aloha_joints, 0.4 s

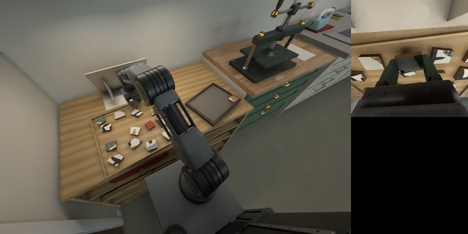R joints -10 48 73 0 58 3, 616 98 60, 0 0 -100, 12 -99 0, 56. Torso joints 448. Base. Head -27 54. Camera 5 133 666, 52 -27 -81, -46 -89 0
[-0.174, 0.846, 1.273, -0.001, 1.020, 0.053, 0.60, 0.448, 0.000, 0.000, 0.000, -0.476, 0.943]

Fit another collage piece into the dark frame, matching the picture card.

[-0.021, 0.686, 1.542, 0.005, 0.912, 0.385, 0.57, 0.448, 0.000, 0.000, 0.000, -0.476, 0.942]
